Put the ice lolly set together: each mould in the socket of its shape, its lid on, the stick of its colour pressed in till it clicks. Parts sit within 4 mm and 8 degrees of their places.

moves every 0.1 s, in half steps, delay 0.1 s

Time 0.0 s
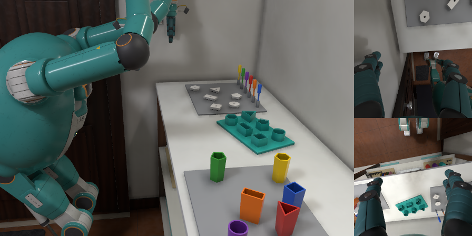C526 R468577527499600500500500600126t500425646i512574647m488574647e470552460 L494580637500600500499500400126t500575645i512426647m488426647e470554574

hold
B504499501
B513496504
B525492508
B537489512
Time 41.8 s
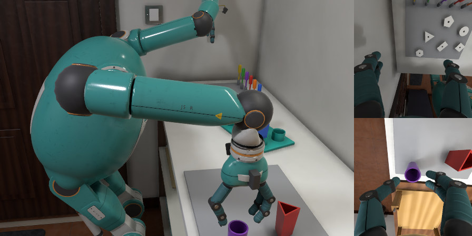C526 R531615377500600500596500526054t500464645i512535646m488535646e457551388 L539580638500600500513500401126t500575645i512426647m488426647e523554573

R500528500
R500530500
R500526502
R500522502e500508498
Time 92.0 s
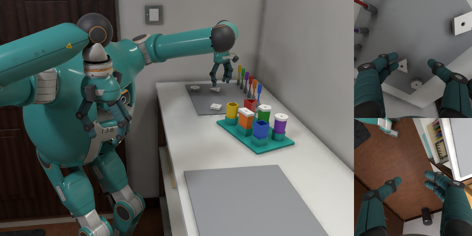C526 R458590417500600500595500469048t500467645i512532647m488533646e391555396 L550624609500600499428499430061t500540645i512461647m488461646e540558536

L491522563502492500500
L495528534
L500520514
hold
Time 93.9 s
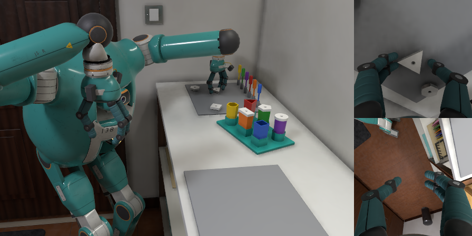C526 R458590417500600500595500469048t500467645i512532647m488533646e391555396 L549638619500600500431500427060t500539645i512462647m488462646e545565545

Lt500495500i500505500m500505500
Lt500495500i500505500m500505500
Lt500495500i500505500m500505500
Lt500495500i500505500m500505500
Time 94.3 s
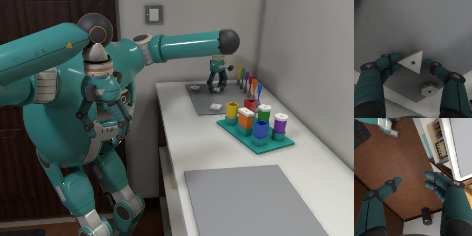C526 R458590417500600500595500469048t500467645i512532647m488533646e391555396 L549638619500600500431500427047t500533645i512468647m488468647e545565545

Lt500495500i500505500m500505500
Lt500495500i500505500m500505500
Lt500495500i500505500m500505500
Lt500495500i500505500m500505500
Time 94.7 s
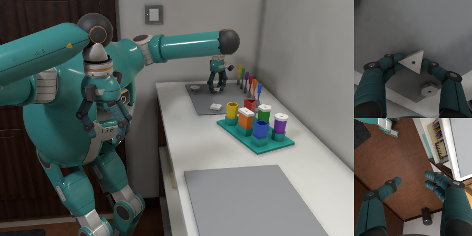C526 R458590417500600500595500469048t500467645i512532647m488533646e391555396 L549638619500600500431500427035t500526645i512474647m488474647e545565545

Lt500501500i500505500m500505500
Lt500501500i500506500m500499500
L500496498i500506500m500499500
L503478490500502500500i500506500
L507460477500504500500i500507499
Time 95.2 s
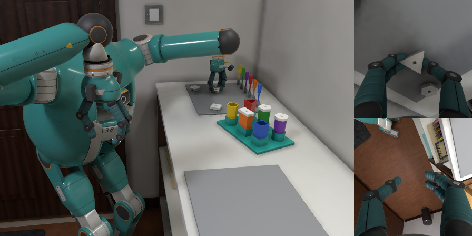C526 R458590417500600500595500469048t500467645i512532647m488533646e391555396 L549636618500600500431500428034t500528646i512479648m488474647e545564544

L516458448500508500500i500507499
L524464421500512500500i500507499
L530468405500512500500t500496499i500503499m500503499
L530470405500512502500t500492498i500506498m500506499
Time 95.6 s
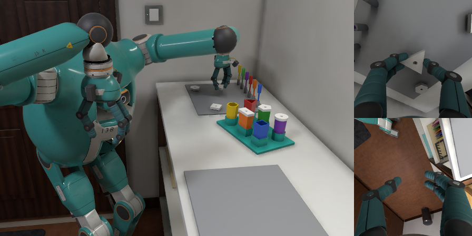C526 R458590417499600500595500469048t500467645i512532647m488533646e391555396 L554627602500600501425501433033t500529646i512482647m488475647e538560530

L530470407498514502500t500487496i500509496m500509497e452484428
L530468407498514500500t500487496i500510496m500509498e449480436
L528468407500512500500t500491498i500507498m500505499e448488440
L528470407500512500500t500492498i500507498m500505499e449492446
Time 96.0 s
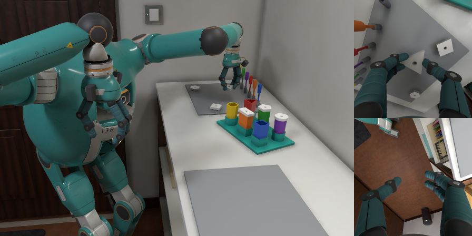C526 R458590417500600500595500469048t500467645i512532647m488533646e391555396 L560621582500600500419500441030t500527645i512483647m488476646e527557515

L530470405498514500500
L530468407498514500500
L530470409500514500500
L530470407500514500500
